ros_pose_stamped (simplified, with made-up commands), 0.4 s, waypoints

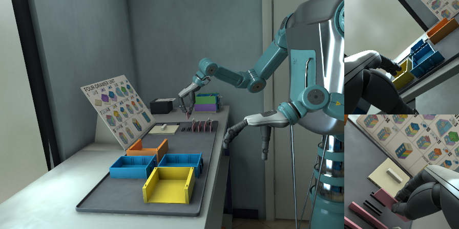R 535 -264 887, -1 0 -100, 98 -20 -1, 0, tips 15 40 124, 21 52 126, 4 53 125. L 388 243 883, 42 0 -91, -91 0 -42, 96, tips 15 12 123, 21 -106 124, 4 -106 125. Base. Camera 550 993 1184, 5 -97 -23, -100 -2 -9
right_pose: {position: {x: 0.5348, y: -0.2642, z: 0.8870}, orientation: {x: -0.773, y: -0.634, z: 0.003, w: 0.001}}
right_gripper: {position: 0.0000}
right_thumb: {thumb_x: 0.0151, thumb_y: 0.0399, thumb_z: 0.1243}
right_index: {index_x: 0.0205, index_y: 0.0525, index_z: 0.1258}
right_middle: {middle_x: 0.0041, middle_y: 0.0532, middle_z: 0.1254}
left_pose: {position: {x: 0.3882, y: 0.2434, z: 0.8827}, orientation: {x: -0.691, y: 0.690, z: -0.151, w: 0.153}}
left_gripper: {position: 0.0960}
left_thumb: {thumb_x: 0.0152, thumb_y: 0.0120, thumb_z: 0.1231}
left_index: {index_x: 0.0212, index_y: -0.1057, index_z: 0.1242}
left_middle: {middle_x: 0.0041, middle_y: -0.1062, middle_z: 0.1253}
base: {forward: 0.0000, left: 0.0000, turn_left: 0.000}

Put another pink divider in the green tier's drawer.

right_pose: {position: {x: 0.4933, y: -0.4102, z: 0.9309}, orientation: {x: -0.787, y: -0.615, z: 0.029, w: 0.025}}
right_thumb: {thumb_x: 0.0170, thumb_y: 0.0558, thumb_z: 0.1180}
right_index: {index_x: 0.0201, index_y: 0.0422, index_z: 0.1210}
right_middle: {middle_x: 0.0044, middle_y: 0.0480, middle_z: 0.1231}
left_pose: {position: {x: 0.3879, y: 0.2431, z: 0.8827}, orientation: {x: -0.691, y: 0.690, z: -0.151, w: 0.154}}
